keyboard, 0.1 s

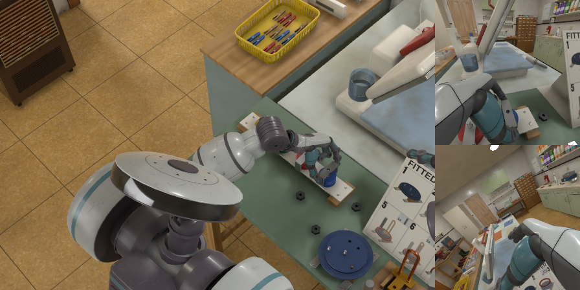R 428 1161 800, -27 47 84, 96 2 29, 119, tips 21 -14 152, 30 130 154, 6 130 155. L 240 1661 1075, 36 86 -36, -72 1 -69, 45, tips 21 -12 153, 21 -100 155, 9 -56 79. Camera 2547, -5 81 58, 100 6 0

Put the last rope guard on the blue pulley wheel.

L> f3 x16
